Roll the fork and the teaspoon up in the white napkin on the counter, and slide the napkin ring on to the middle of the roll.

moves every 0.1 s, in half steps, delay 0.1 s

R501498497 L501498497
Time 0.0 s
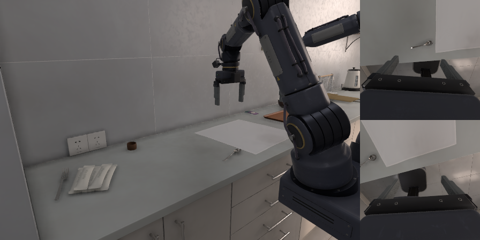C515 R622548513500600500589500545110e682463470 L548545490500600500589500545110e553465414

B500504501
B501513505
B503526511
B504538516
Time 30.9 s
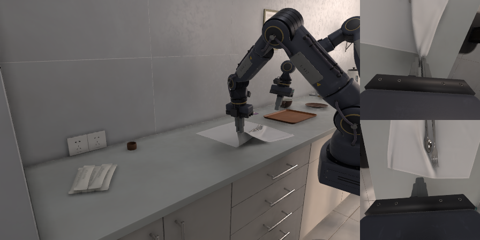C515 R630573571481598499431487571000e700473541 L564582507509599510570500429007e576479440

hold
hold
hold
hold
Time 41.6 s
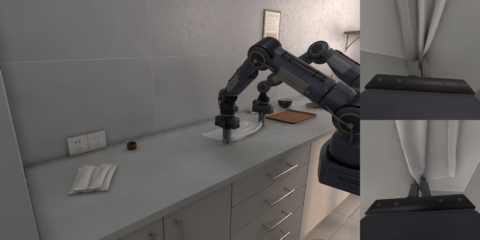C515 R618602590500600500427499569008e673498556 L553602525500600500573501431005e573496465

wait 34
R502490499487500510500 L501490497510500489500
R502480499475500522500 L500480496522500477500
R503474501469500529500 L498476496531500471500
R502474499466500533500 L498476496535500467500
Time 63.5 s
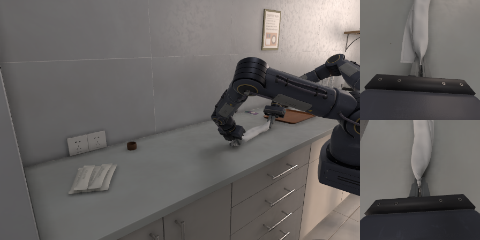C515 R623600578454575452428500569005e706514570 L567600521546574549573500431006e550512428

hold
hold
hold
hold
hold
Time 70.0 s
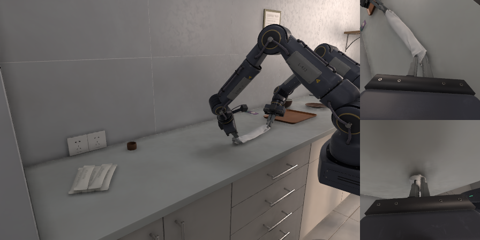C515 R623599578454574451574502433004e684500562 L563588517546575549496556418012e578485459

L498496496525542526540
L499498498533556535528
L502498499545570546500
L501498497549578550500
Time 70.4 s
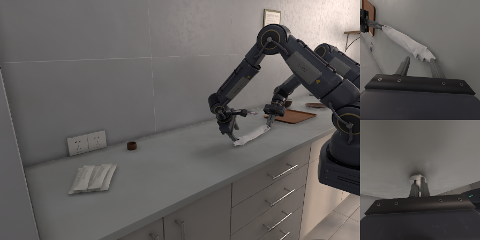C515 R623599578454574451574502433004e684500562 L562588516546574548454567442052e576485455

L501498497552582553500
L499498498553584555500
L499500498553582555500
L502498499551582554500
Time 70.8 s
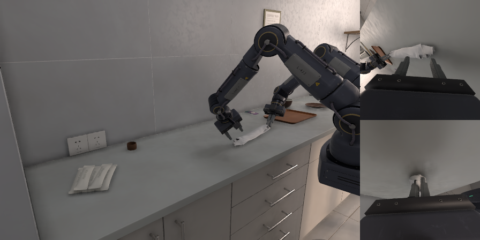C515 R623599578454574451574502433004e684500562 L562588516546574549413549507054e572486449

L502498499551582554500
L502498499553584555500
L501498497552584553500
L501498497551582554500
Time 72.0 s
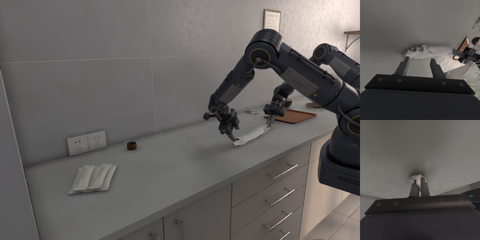C515 R623599578454574451574502433004e684500562 L562588516546574549553433552054e560494432

L502500499551584554500
L502500499551582554500
L502498499551582554500
L501500497552582553500
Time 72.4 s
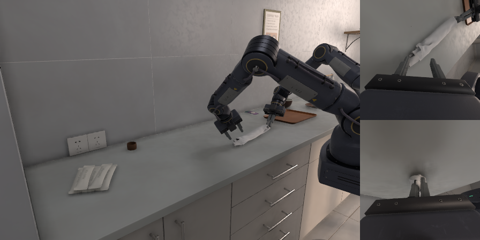C515 R623599578454574451574502433004e684500562 L562588516546574549588455486054e556499427

L502498499546574549500
L501500497539564542500
L502500499530548533500
L502500499521534521500
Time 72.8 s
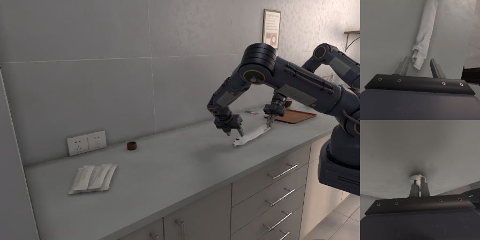C515 R623599578454574451574502433004e684500562 L562589516546574549578493438054e554504423

L502498499512518512500
hold
hold
hold
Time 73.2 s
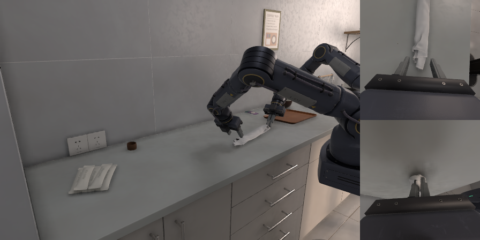C515 R623599578454574451574502433004e684500562 L562589516546574549573500431054e553505422

hold
R501500497500500500510
hold
hold
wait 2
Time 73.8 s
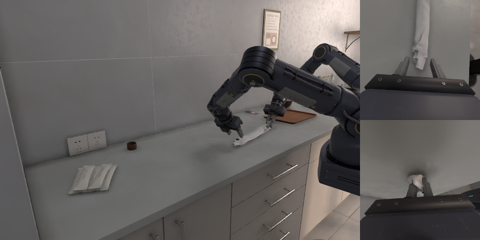C515 R623599578454574451574502433014e684500562 L562589516546574549573500431054e553505422

hold
R506488504 L501490497
R515472513 L498474496
R522460521 L491456495499502503512
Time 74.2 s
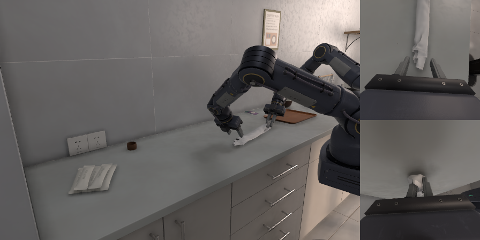C515 R625596580454574451574502433014e684499561 L562586516546574549573500431054e554504421

R523462522 L478446495499504507500
R523466522 L457450493494508516500
R523472522 L437468491489514529500
R521480521504494505540 L422480493487520539500
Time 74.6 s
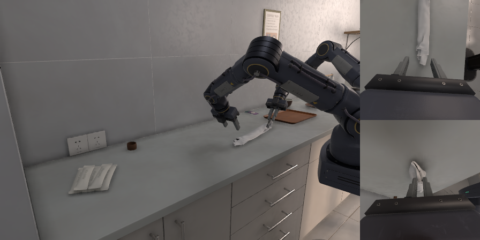C515 R629590584454574451574502433014e687496560 L553577515539581543568505427066e557497423

R515488515511484510540 L418488493486522541500
R509492505518468520540 L418492493485520540500
R503492501528454529540 L415492492487520539500
R502492499537440538540 L413490493487520539500
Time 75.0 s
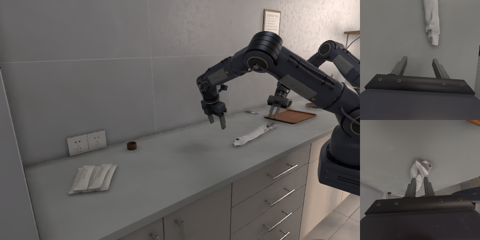C515 R631588587454574451585521451034e690497561 L536575513520593529553515417066e559495430

R501490497543430547500 L413490493486520541500
R501490497547424551500 L412490496486520541500
R499488498547422551500 L412488496486520541500
R501488497549422550500 L413488493488518541500
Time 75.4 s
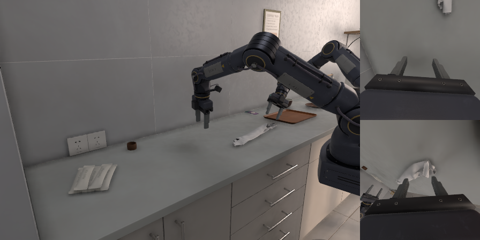C515 R631586586454574451582557510059e695497562 L517573512496598518536519408066e560495437

R502488499550422552500 L412486494486520541500
R502486499547424551500 L414486495488520541500
R502486499546422549500 L413486497488520541500
R501484497548422549500 L415486497488520541500
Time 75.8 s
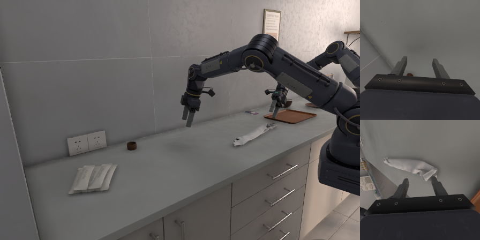C515 R631583587454574451535566567059e701499563 L499570511470595511517517403066e561496442

R501482497550420552500 L412484496486520541500
R501482497547422551500 L413482497486520541500
R501482497547422551500 L413482497486520541500
R499482498546426549500 L418484498489518538500
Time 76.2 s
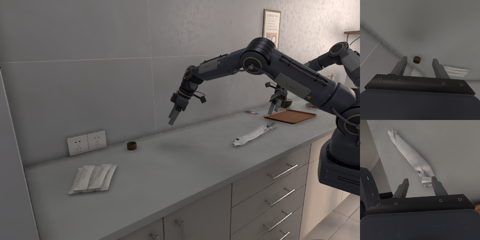C515 R631580586454574451469538587059e706500564 L481567511445583508499508400066e561499447

R501480497542434545500 L429486497489516534500
R502478499533448534500 L446488498493514527500
R502478499525460526500 L464492499496510520500
R499482498515476515500 L481496497498506510500
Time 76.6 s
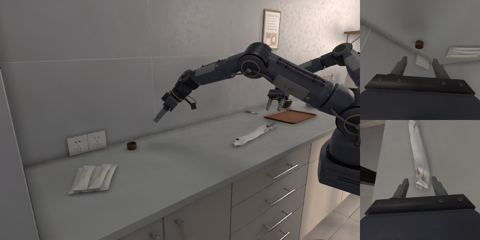C515 R631576587454574452431504572059e710501564 L469565511431572509488501401066e560502449

R501490497506490508500 L493496499
R501496497501498502500 L499498498501500502500
hold
hold
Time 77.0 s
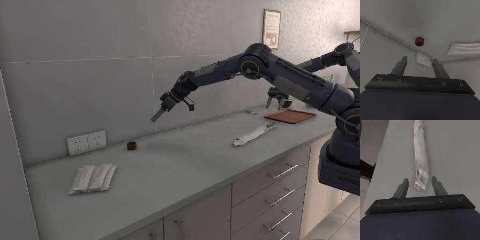C515 R631575586454574451427500569059e710501564 L467565511430571509487500401066e560502449

hold
B501504498
B503515494
B507530487
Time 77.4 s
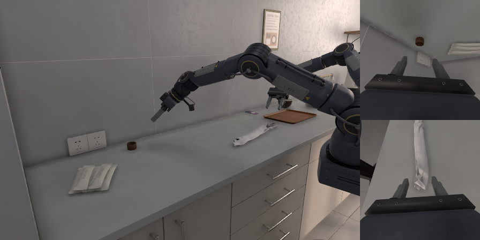C515 R631575586453574452428500569059e709501563 L467564512430570510486500401066e558502449

B511544481
B513552478
B514555477
B514553477
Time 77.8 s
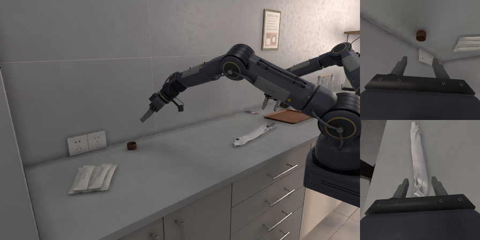C515 R620575578451574455432500574059e697501550 L452565513431571514480500402066e540502446

B511545480
B508532486
B504517493
hold
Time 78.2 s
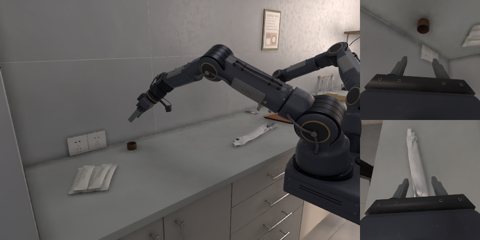C515 R612575573449575457436500577059e689501542 L442565516432571517476501403066e528502445

hold
hold
hold
hold
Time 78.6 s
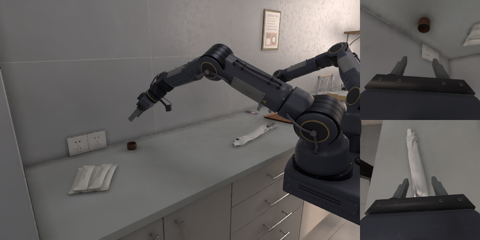C515 R613575573449574457436500577059e689501542 L442565516431571517476500403066e528502445

hold
hold
L498522496
L494548496
L492572497
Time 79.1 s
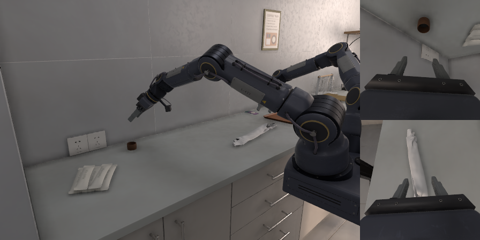C515 R613575573449574457436500577059e689501542 L442568516431571517476500403066e527504445

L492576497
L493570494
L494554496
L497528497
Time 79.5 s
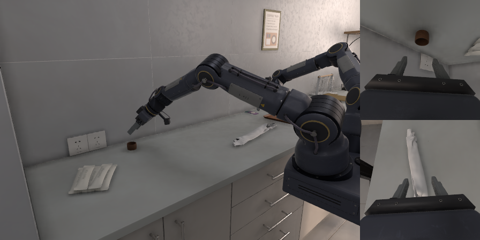C515 R613575573449574457436500577059e689501542 L440583515431571517476500403066e525511448

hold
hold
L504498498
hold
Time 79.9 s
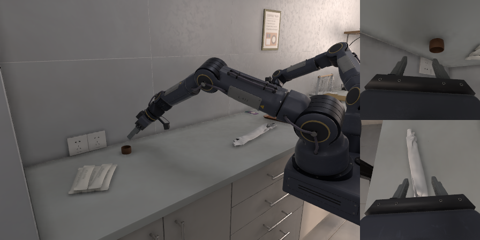C515 R613575573449574457436500577059e689501542 L440585515431571517476500403066e525512449

hold
L490500478
L481504458
L474510442
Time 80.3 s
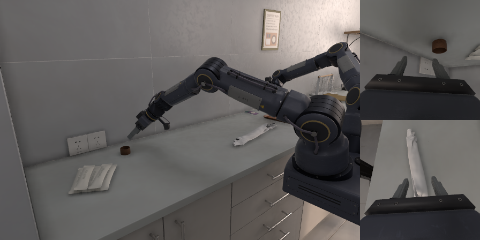C515 R613575573449574457436500577059e689501542 L438586512431571517476500403066e524511446

L475516443
L477526458
L483536477
L491542491
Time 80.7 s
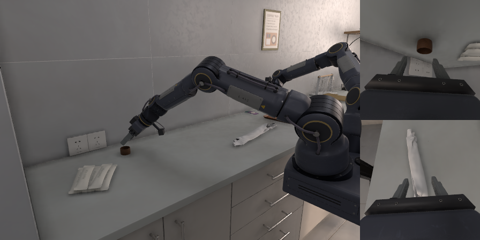C515 R613575573449574457436500577059e689501542 L433590504431571517476500403066e521513442

L494540496
L496534500
L496530500
L497516499
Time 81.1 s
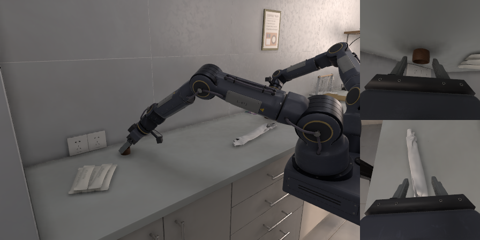C515 R613575573449574457436500577059e689501542 L432598503431571517476500403066e520519444

hold
hold
L502496499500500500460
L502498499500500500460
